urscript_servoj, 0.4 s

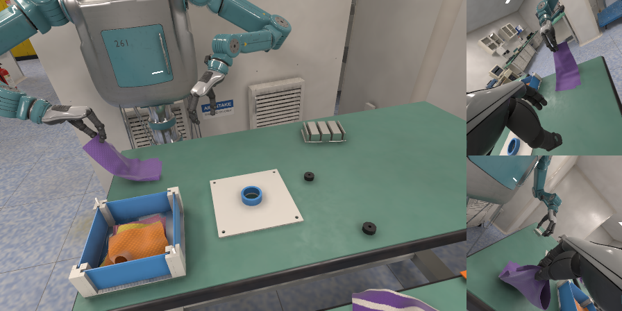R joints 61 58 -82 106 -56 40 106, 389 -127 143, 1 36 -93, 2 93 36, 0, tips 16 42 126, 22 54 126, 5 51 127. L joints 13 62 -31 136 51 -55 6, 345 186 142, 5 -7 -100, -65 75 -8, 62, tips 15 -8 124, 21 -85 125, 4 -86 125. Torso joints 366. Base. Camera 1102 175 503, -81 10 -57, 18 98 -8
servoj([1.0732, 1.0090, -1.4276, 1.8448, -0.9698, 0.6933, 1.8582]) # right
rq_move(255) # right
set_thumb([0.016, 0.042, 0.126]) # right
set_index([0.022, 0.054, 0.126]) # right
set_middle([0.005, 0.051, 0.127]) # right
servoj([0.2193, 1.0737, -0.5426, 2.3770, 0.8948, -0.9548, 0.1069]) # left
rq_move(89) # left
set_thumb([0.015, -0.008, 0.124]) # left
set_index([0.021, -0.085, 0.125]) # left
set_middle([0.004, -0.086, 0.125]) # left
set_torso([0.366])
set_base([0.000, 0.000, 0.0000])

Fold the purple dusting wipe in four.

servoj([1.3374, 0.9937, -1.5382, 1.9900, -1.2407, 0.7539, 2.3057]) # right
set_thumb([0.017, 0.067, 0.116]) # right
set_index([0.020, 0.038, 0.120]) # right
set_middle([0.005, 0.042, 0.122]) # right
set_index([0.021, -0.086, 0.125]) # left
